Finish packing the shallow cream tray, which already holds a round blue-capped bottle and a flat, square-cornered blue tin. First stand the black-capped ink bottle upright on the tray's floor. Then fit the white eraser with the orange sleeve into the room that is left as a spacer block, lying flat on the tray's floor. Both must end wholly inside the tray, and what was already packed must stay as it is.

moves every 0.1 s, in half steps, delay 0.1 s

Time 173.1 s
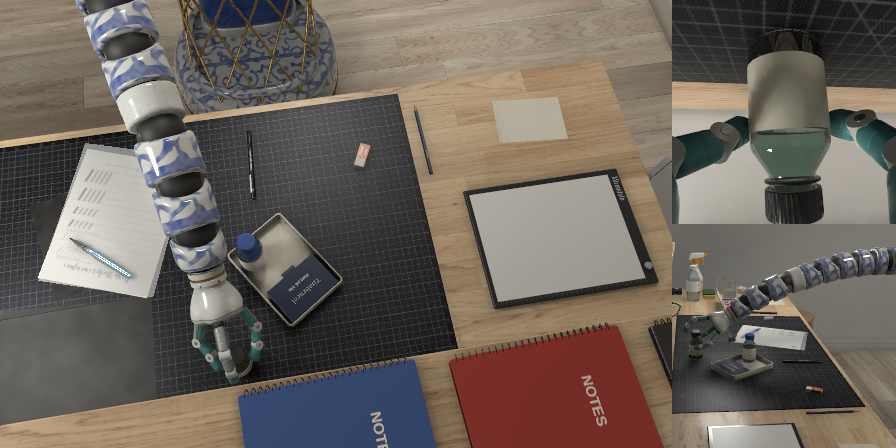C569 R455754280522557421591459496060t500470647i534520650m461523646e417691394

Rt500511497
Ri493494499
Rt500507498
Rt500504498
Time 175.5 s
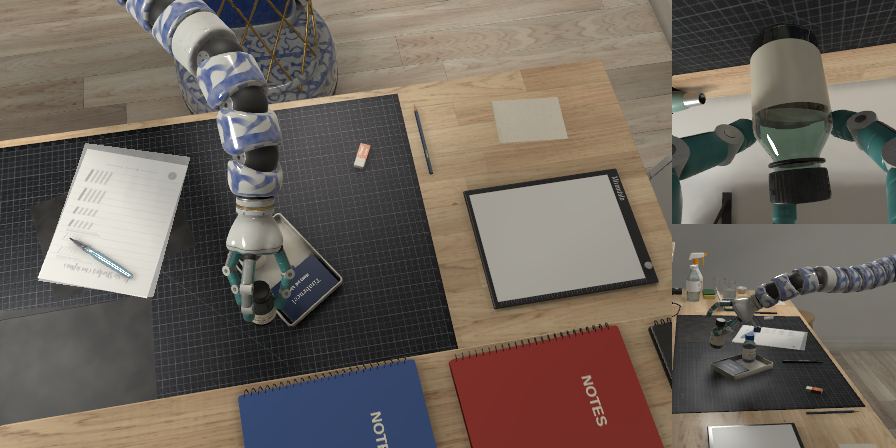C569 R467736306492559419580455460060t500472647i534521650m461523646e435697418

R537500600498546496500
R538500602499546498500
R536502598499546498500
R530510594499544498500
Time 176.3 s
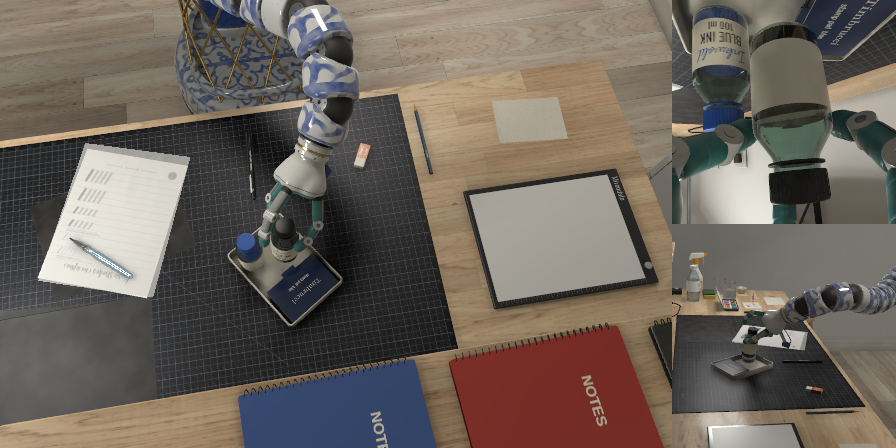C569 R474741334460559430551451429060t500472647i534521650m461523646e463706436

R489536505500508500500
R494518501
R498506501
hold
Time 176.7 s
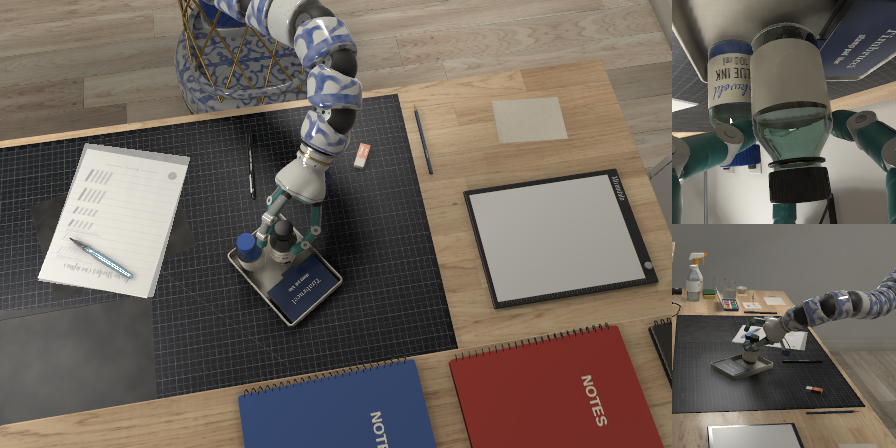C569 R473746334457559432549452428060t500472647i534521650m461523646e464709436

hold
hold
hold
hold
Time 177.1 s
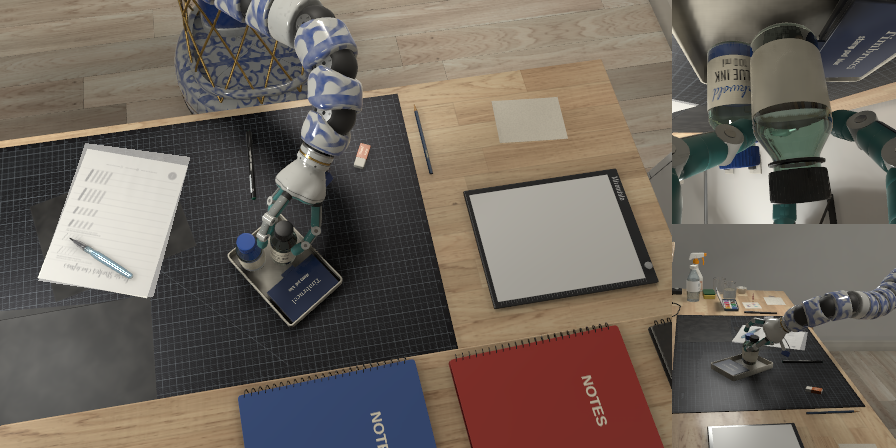C569 R473747334457559432549452428060t500472647i534521650m461523646e464709436

R498498501
hold
R498498501
hold
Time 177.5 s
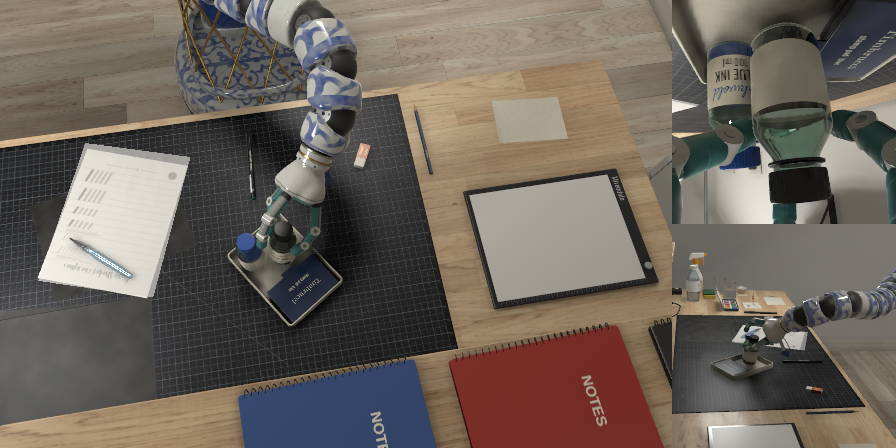C569 R472747334457559432549452427060t500472647i534521650m461523646e463709436

hold
R498498501502500499500
R496500497506500495500
R494502496512500492500
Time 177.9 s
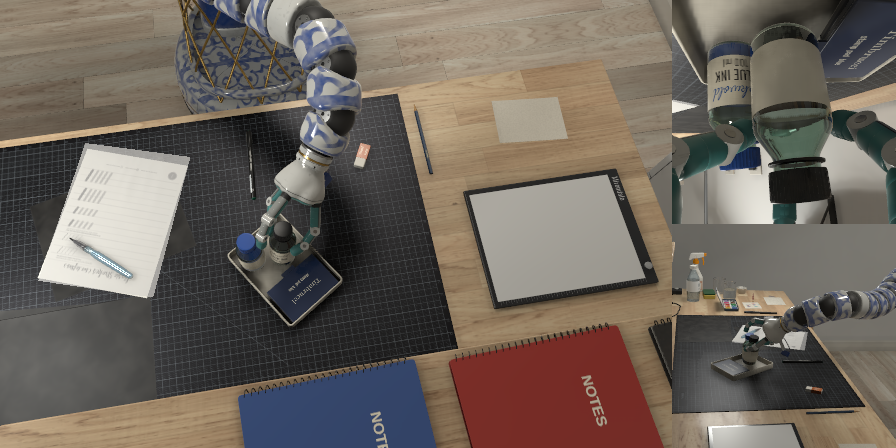C569 R472747334458560432549452427060t500472647i534521650m461523646e463709435

R491504495513500489500
R491504495514502489500
R490506494514502489500
R493506495
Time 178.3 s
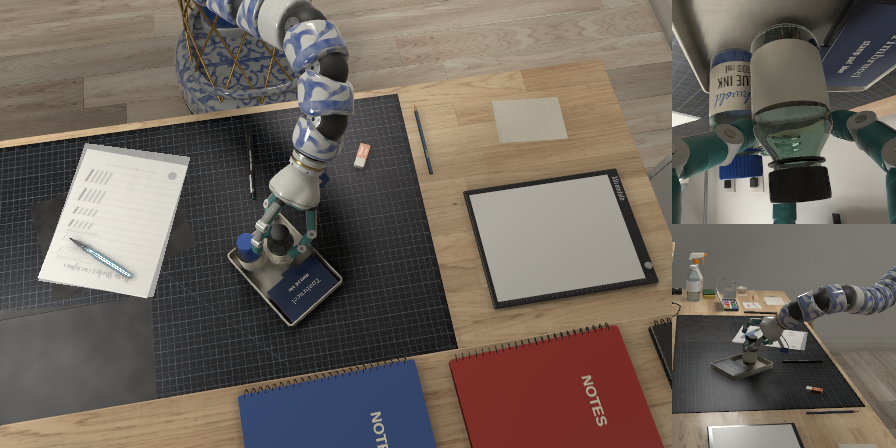C569 R470748333461568438545455423060t500472647i534521650m461523646e460705431

R497510499
R501510502502500499500
R502510504502500499500
R501510502
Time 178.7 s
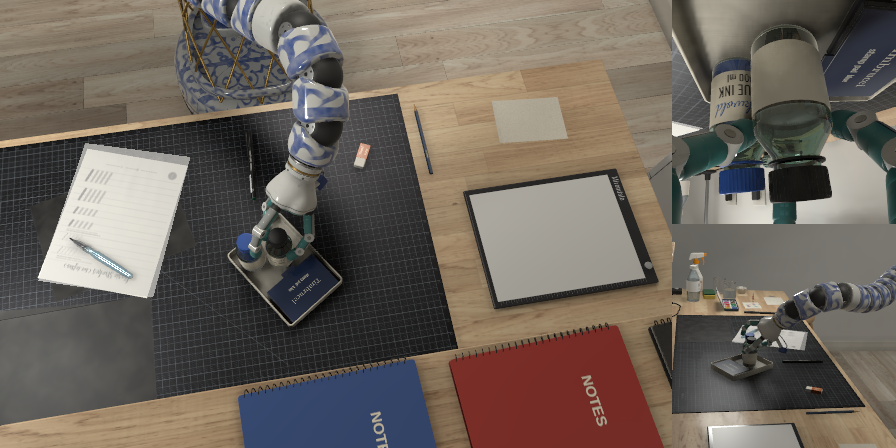C569 R470751332462570440544457421060t500472647i534521650m461523646e459705429

R501508502
R501504502
hold
R501500502
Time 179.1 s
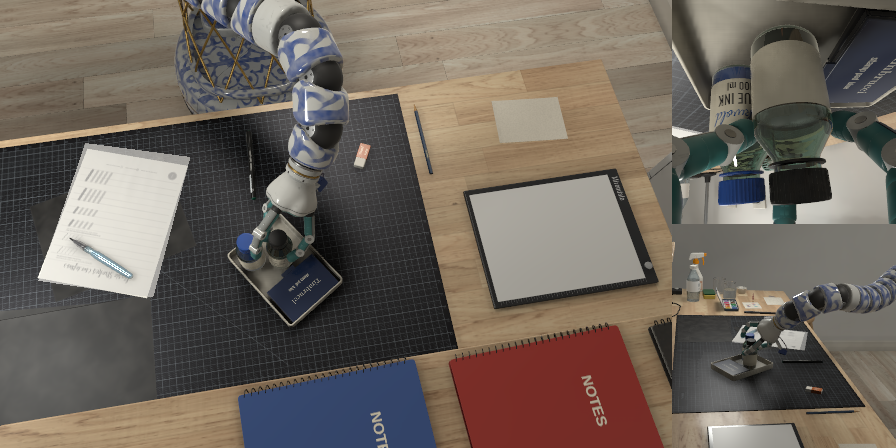C569 R470752332462571440544457421059t500472646i533522650m461523646e459705429

hold
hold
Rt500493500i508505500
Rt500493499i509505500
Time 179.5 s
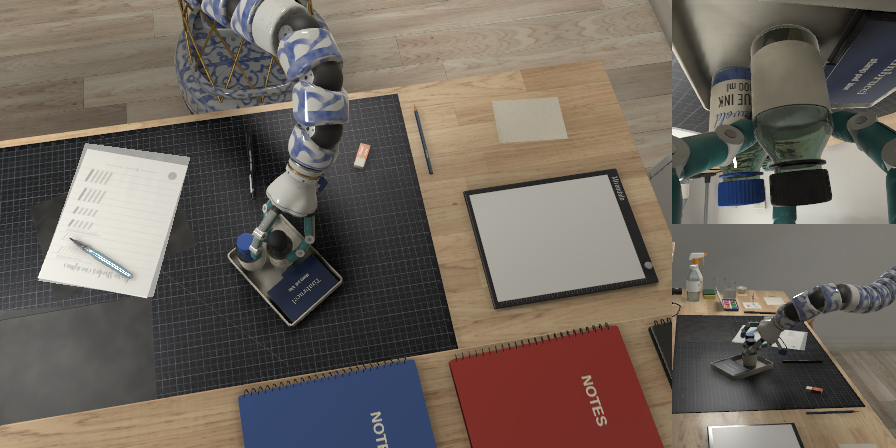C569 R470752332462571440544457421060t500472646i534522650m461523646e459705429

hold
Rt500492500i507503499
Rt500496501i504500498
Ri504500498
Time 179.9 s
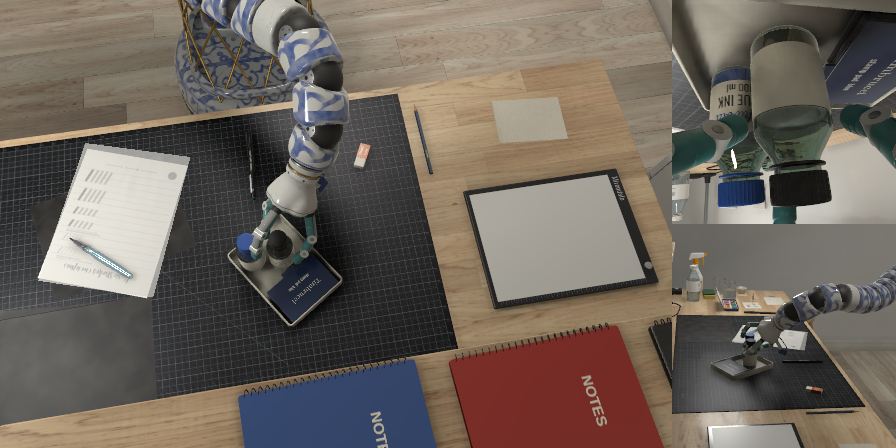C569 R470752332462571440544457421073t500462646i543527650m461523646e459705429

Ri504501498
Ri502500498
hold
hold
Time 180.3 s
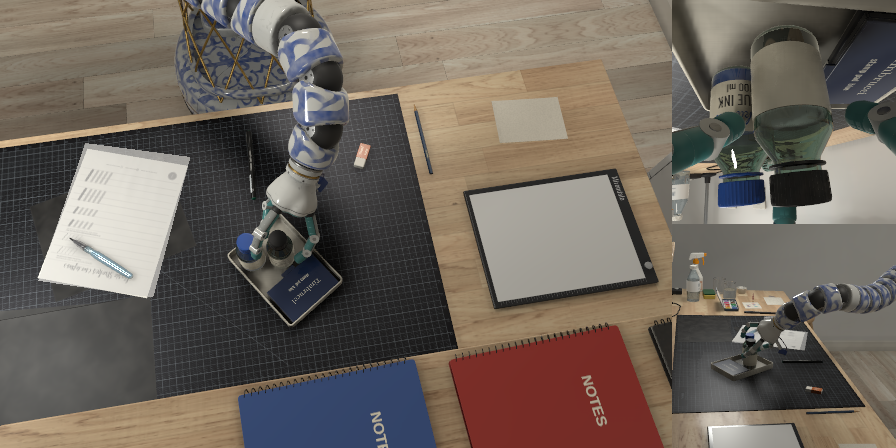C569 R470752332462571440544457421075t500462647i546527647m461523646e459705429

hold
hold
hold
hold
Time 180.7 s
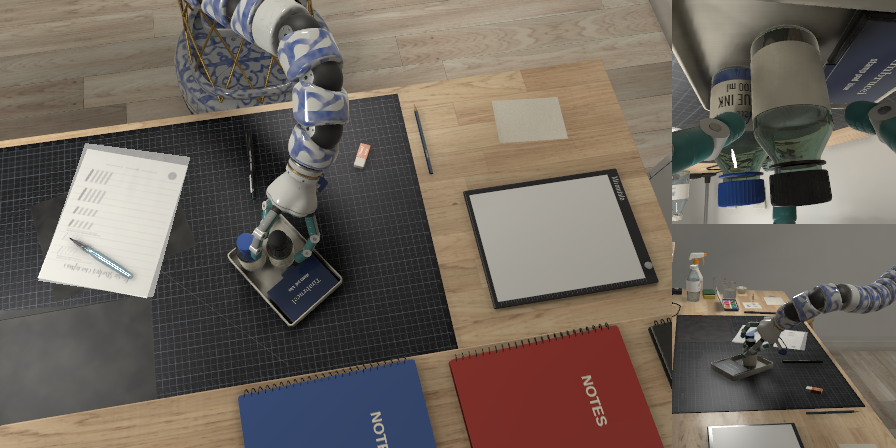C569 R470752332462571440544457421075t500462647i546526647m461523646e459705429

R501498502
hold
hold
R501496502
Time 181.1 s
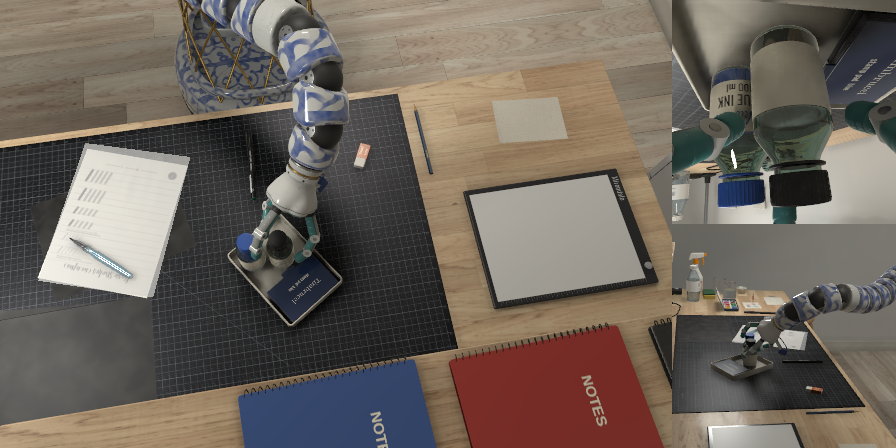C569 R470752332462571440544457421075t500462647i546526647m461523646e459705429

R501486502e499486498
R501470502e499470498
R501452502e499454498
R501438502e499446498
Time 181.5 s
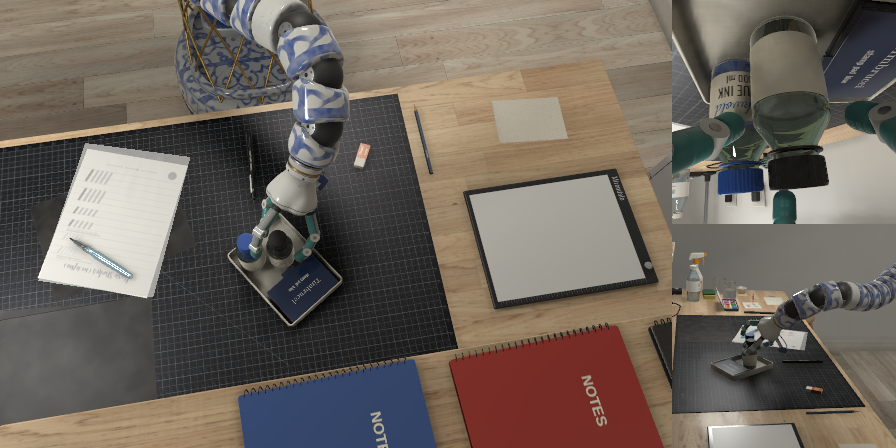C569 R470749332462571440544457421075t500462647i546526647m461523646e459703429

R501442502e498448501
R501448502e499452498
R501454502e499456498
R501458502e500460500
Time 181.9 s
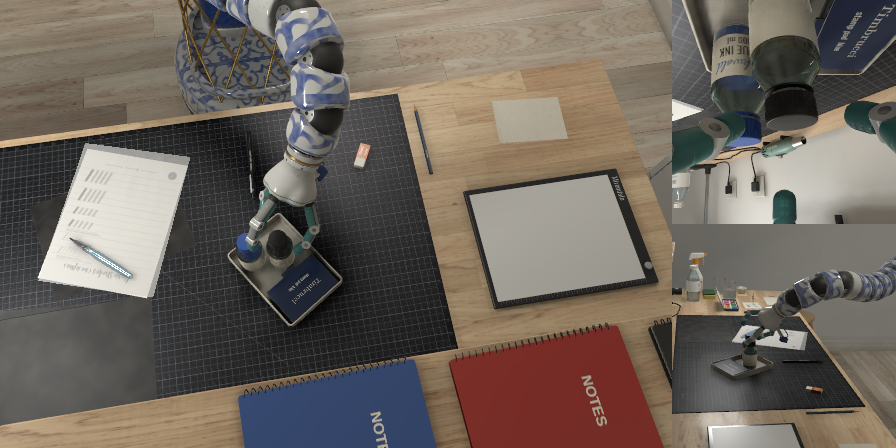C569 R470739332462571440544457421075t500462647i546526647m461523646e459693429

R501456502e500458500
R502456504e500456500
R501454502e499454498
R501454502e499454498
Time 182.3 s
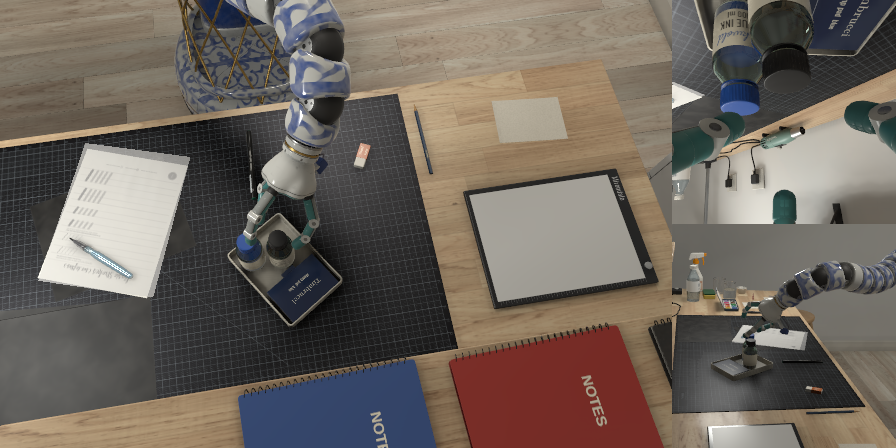C569 R470731332462571440544457421075t500462647i546526647m461523646e459685429

R501454502e499454498
R501452502e500454500
R501452502e498452501
R501458502e500456500
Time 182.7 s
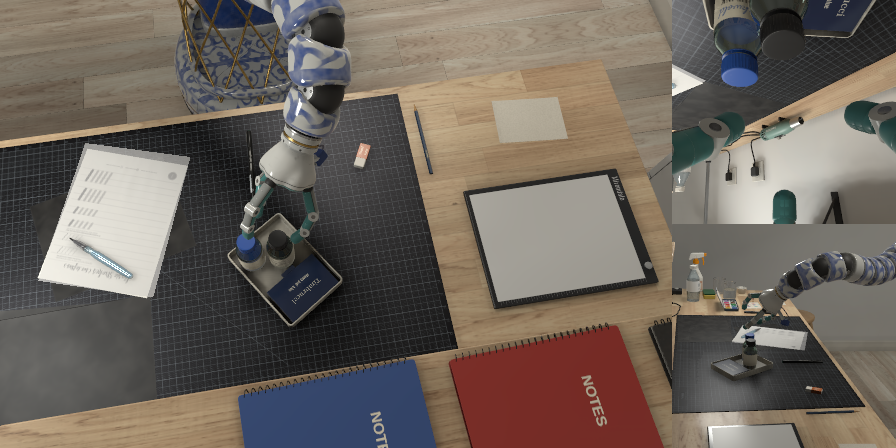C569 R470723332462571440544457421075t500462647i546526647m461523646e459677429

R501470502e500466500
Re500482500
R499496503
hold
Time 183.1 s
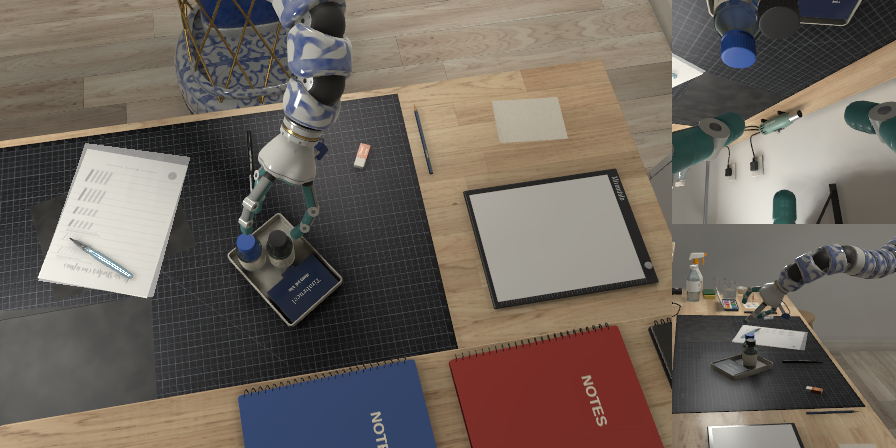C569 R470720332462571440544457421075t500462647i546526647m461523646e459673429

hold
hold
R516506519502498499500
R533516537503498496500
R555530562505496496500
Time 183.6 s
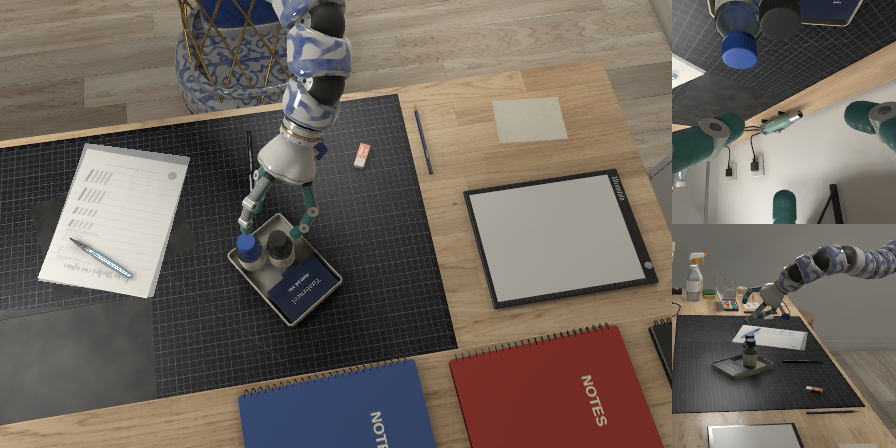C569 R471721333463571440544457421075t500462647i546526647m461523646e460674431

R570542580505496493500
R576550592508494494500
R577552596508494494500
R575554599508494494500
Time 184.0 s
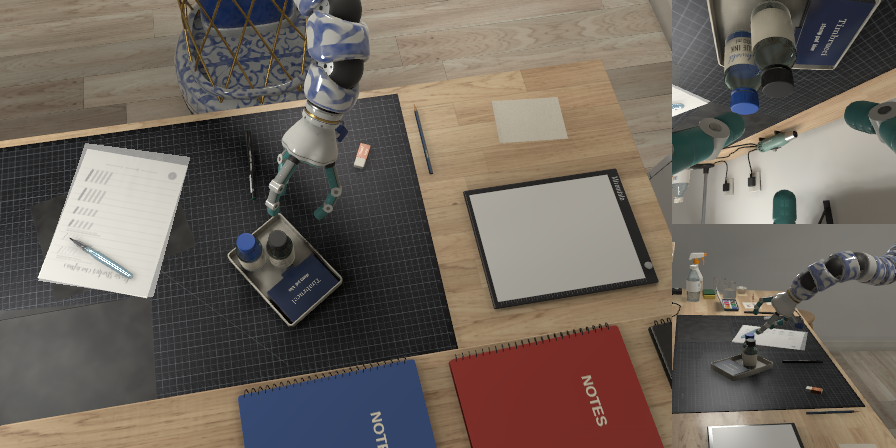C569 R481727345467574442545458421075t500462647i546526647m461523646e465678439

R571556601507494492500
R567554601507494492500
R564554605507494492500
R561556608507494492500e522530578
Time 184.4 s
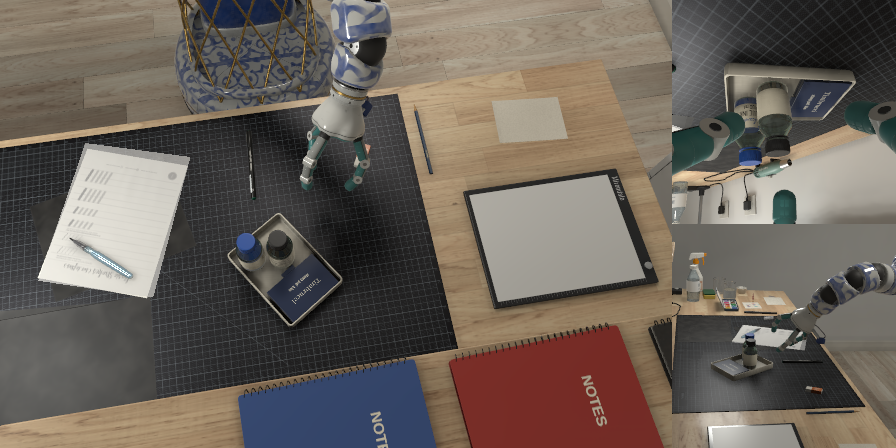C569 R496738365473579444546460421075t500462647i546526647m461523646e472686456

R558554607507494492500
R555556609509492491500
R550552603507494492500
R542548595507494492500e526538581
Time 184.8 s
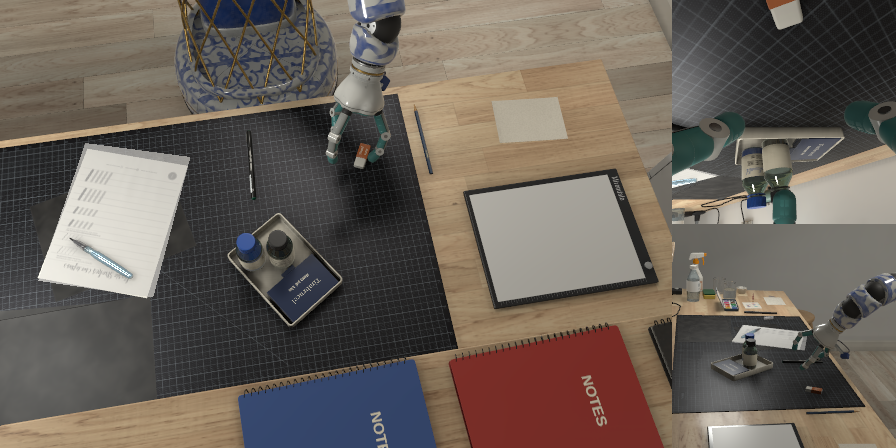C569 R506748383480582447547461421075t500462647i546526647m461523646e475691471

R533542582506496495500e526542576
R521532561505496496500e523542562
R515524546e518536547
R508512525e514524524
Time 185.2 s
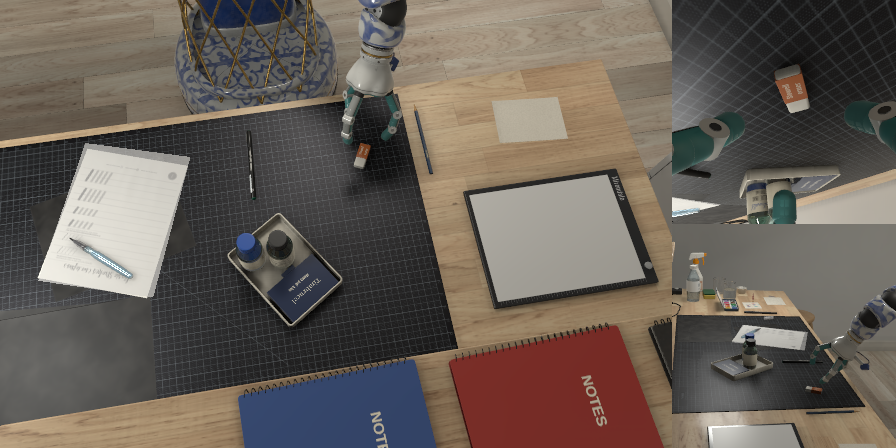C569 R512755396484585450548462421075t500462647i546526647m461523646e478697481

hold
hold
R500498500
hold
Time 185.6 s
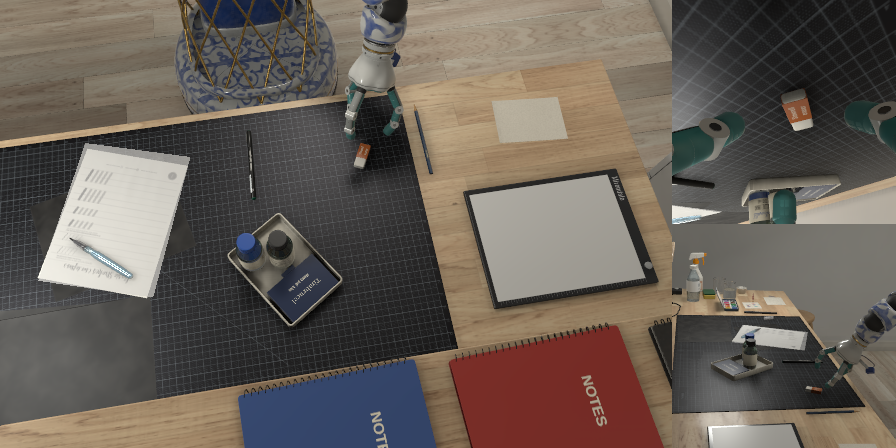C569 R513757399485585450548462421075t500462647i546526647m461523646e480700484

Rt500508501i492495500m505496501
Rt500504502
Rt500504502i492495500m506496500
R499498503t500504502i493496500m505497500
Ri494497500
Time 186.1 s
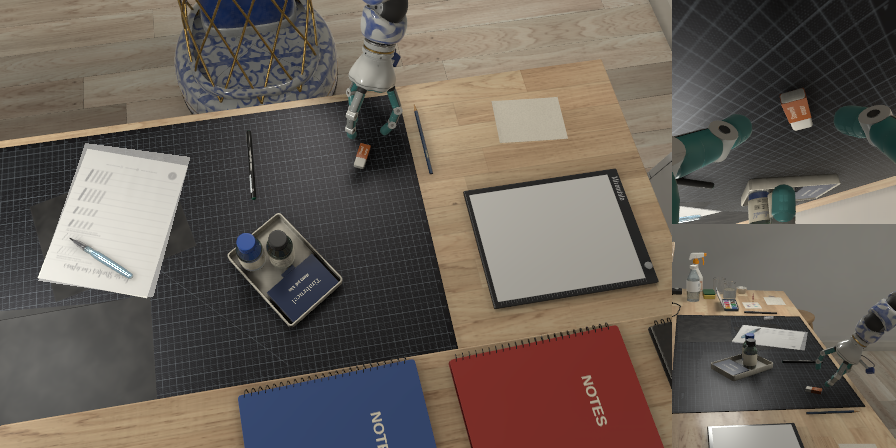C569 R513757399485585450548462421061t500467649i538522647m466519647e480700484

Rt500505501
Rt500507500
Rt500507500
Rt500508499
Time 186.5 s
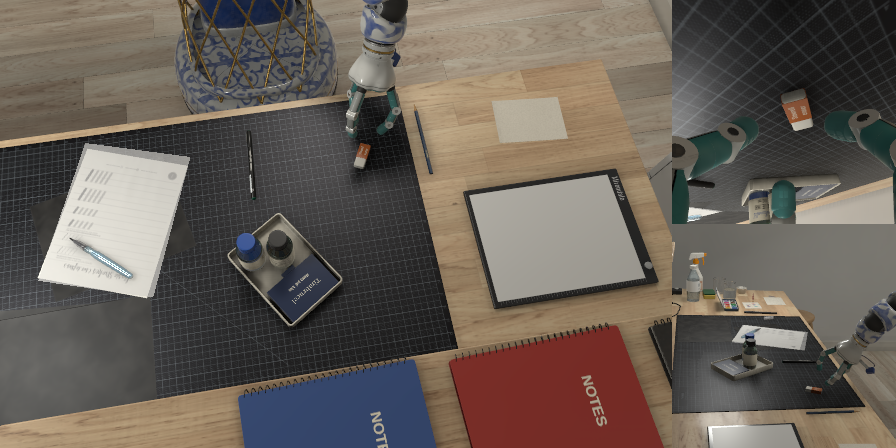C569 R513757399485585450548462421051t500474650i533519647m469518647e480700484

Rt500509499
Rt500509498
Rt500509498
Rt500507498
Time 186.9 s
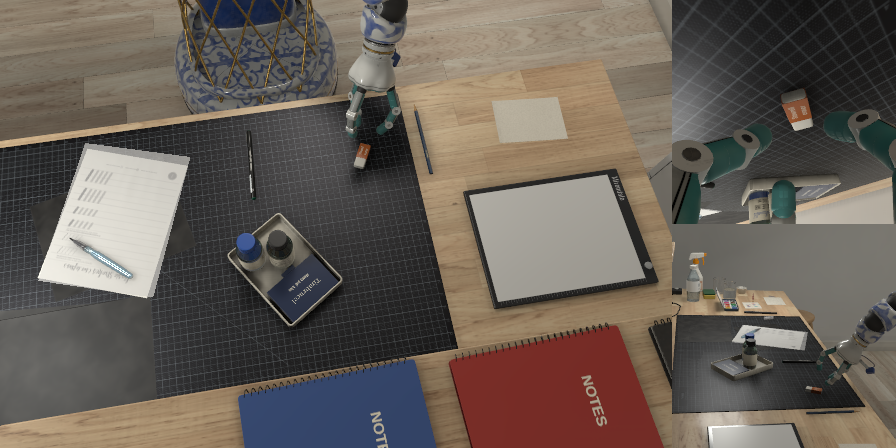C569 R513757399485585450548462421044t500485648i533519647m469518647e480700484

hold
R499500498
R496512487
R492528475502500499500
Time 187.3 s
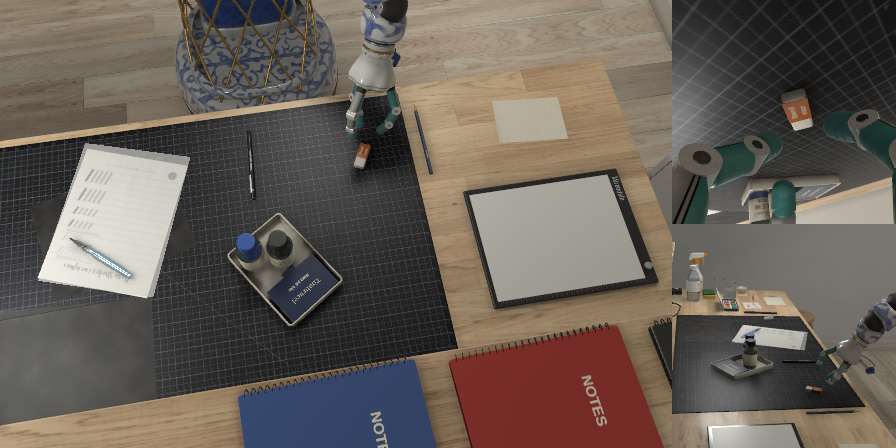C569 R513757399485585450548462421040t500490647i533519647m469518647e480700484

R490542469
R490550474
R492546484
R497534493
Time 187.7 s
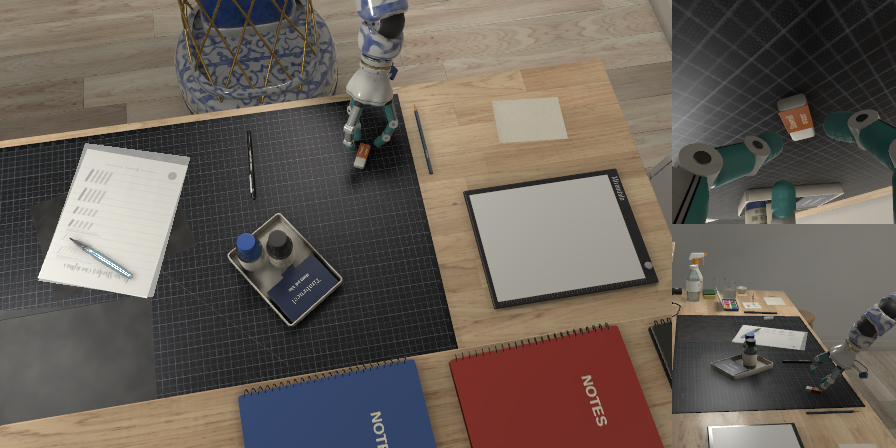C569 R511764393484585450548463421040t500490647i533519647m469518647e477703477

R500518500
hold
hold
Ri499499500
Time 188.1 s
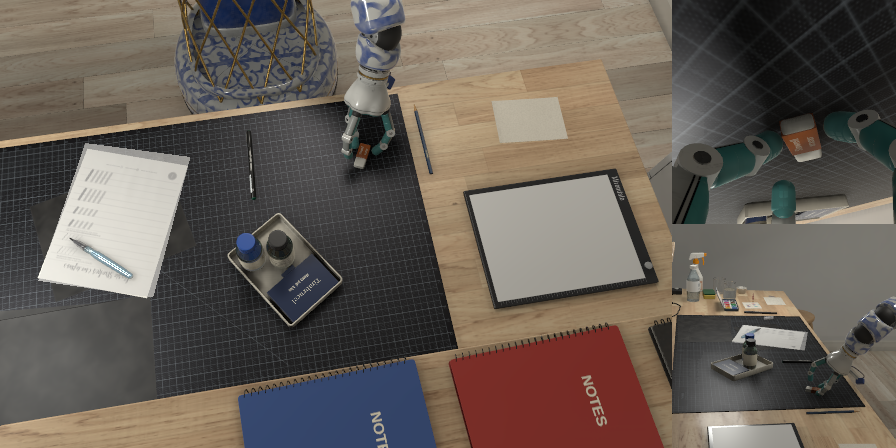C569 R511768393485586450548463421040t500490647i533520647m469518647e476705477

Ri499498499
Ri499497499
R501498502
R501496502i501500500
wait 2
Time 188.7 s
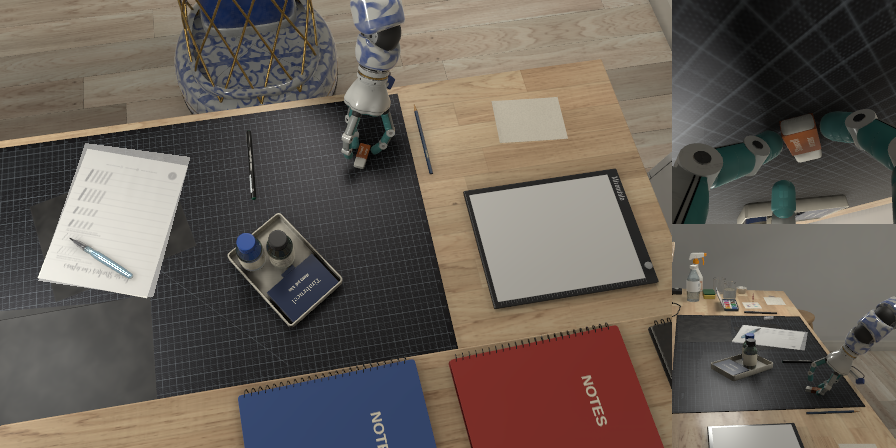C569 R511768393485586450548463421039t500490647i532517646m469518647e476705477

Ri500501501
hold
Ri500501500
Ri495497500
Ri496498501
hold
Ri496498501
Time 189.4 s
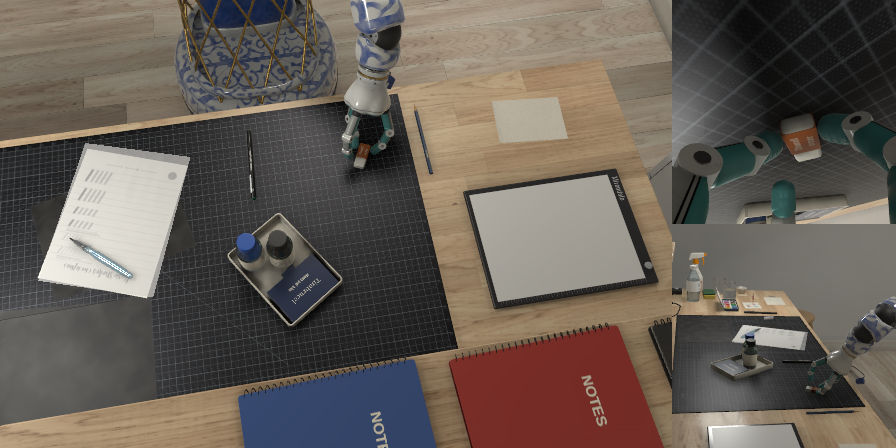C569 R511768393485586450548463421037t500490647i529517648m469518647e476705477

Ri495498501
Ri495497500
Ri494497500
Ri494496499
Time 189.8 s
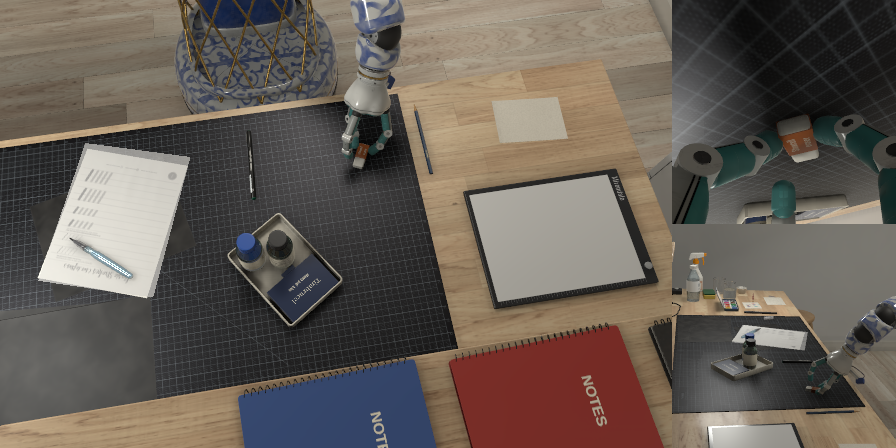C569 R511768393485586450548463421034t500490647i525515648m469518647e476705477

Ri494496499
hold
Rt500502500
Rt500503499
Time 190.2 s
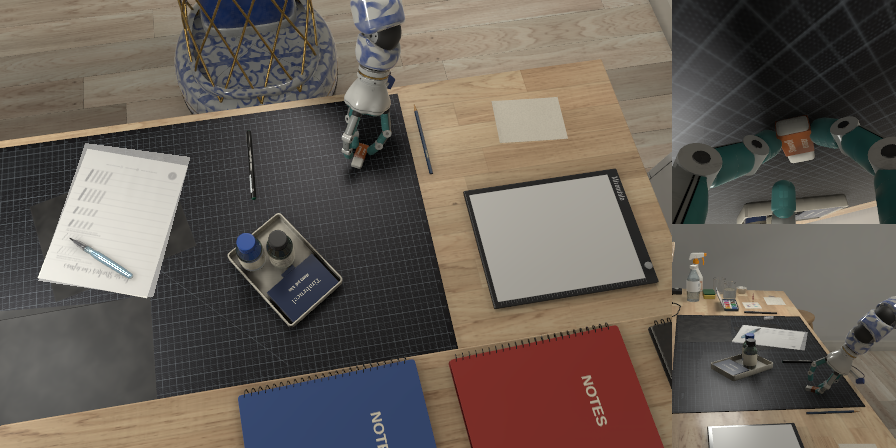C569 R511768393485586450548463421034t500489647i524514649m469518647e476705477

hold
hold
R500476500
R496452495
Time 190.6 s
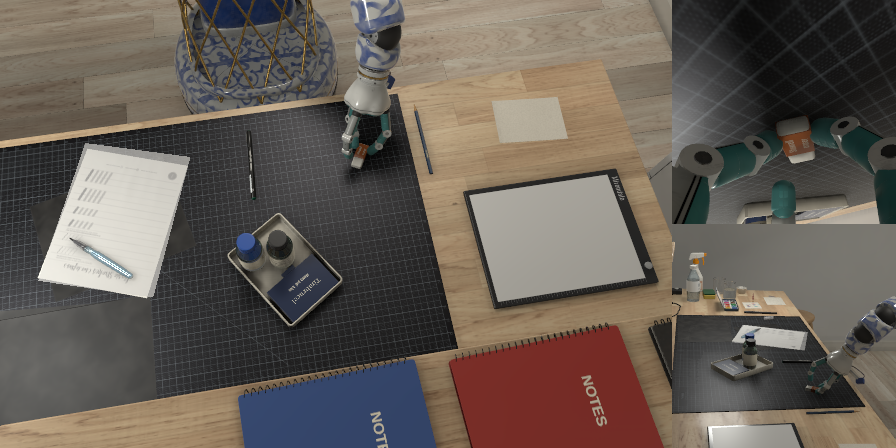C569 R511768393485586450548463421033t500490647i524514649m469518647e476705477

R482430477504508498500
R462428454510516497500
R439448429513526496500
R424472412517530494500
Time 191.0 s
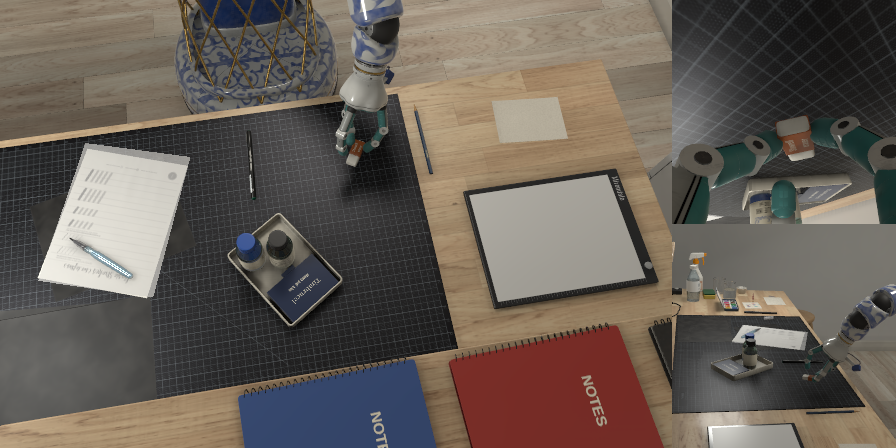C569 R505756386483588455541465416033t500490647i524514649m469518647e476697469

R414488406516534492500
R408496407518534491500
R404494407517534489500
R405496413516534488500
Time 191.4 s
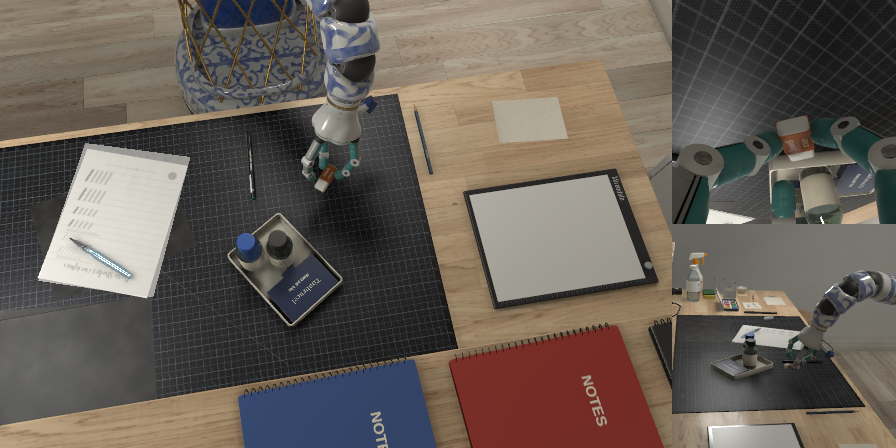C569 R490755370480593468521473406033t500490647i524514649m469518647e466691446

R403498418516532488500
R405500424514530489500
R420504432513526489500
R439508438509520491500
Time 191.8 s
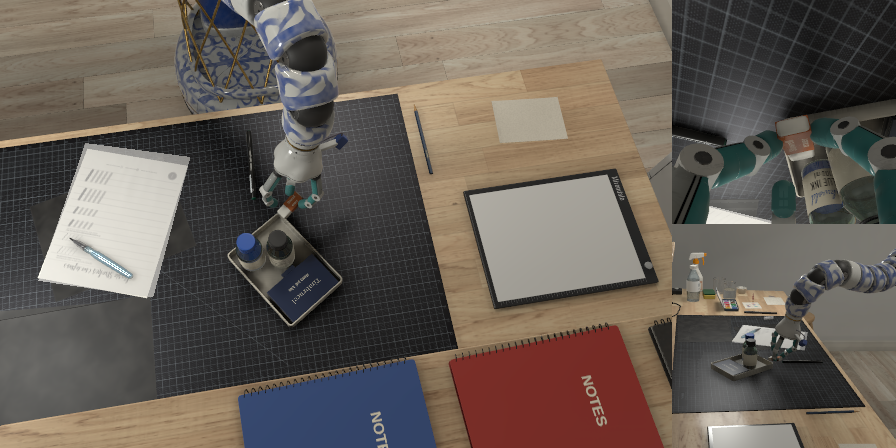C569 R475755357481596479504480402033t500490647i524514649m469518647e456687431

R463518456505514493500
R482516467
R494514483
hold
